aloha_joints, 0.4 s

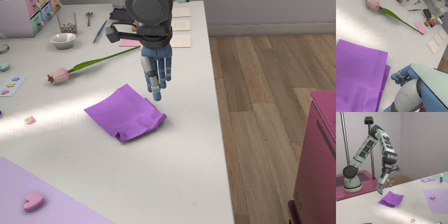R joints -65 37 -66 107 16 57 73, 801 57 804, -12 29 -95, 18 -94 -30, 72, tips 13 0 106, 17 85 106, 3 84 105, -10 84 102, -23 84 88. Camera 732 734 1182, 6 -84 -54, -100 -4 -4
[-1.136, 0.642, -1.148, 1.873, 0.282, 0.998, 1.269, 0.90, 0.013, 0.000, 0.106, 0.017, 0.085, 0.106, 0.003, 0.084, 0.105, -0.010, 0.084, 0.102, -0.023, 0.084, 0.088]

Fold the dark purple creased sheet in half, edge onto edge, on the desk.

[-1.096, 0.661, -1.099, 1.898, 0.322, 0.950, 1.246, 0.90, 0.013, 0.000, 0.106, 0.017, 0.085, 0.106, 0.003, 0.084, 0.106, -0.010, 0.084, 0.102, -0.023, 0.084, 0.088]
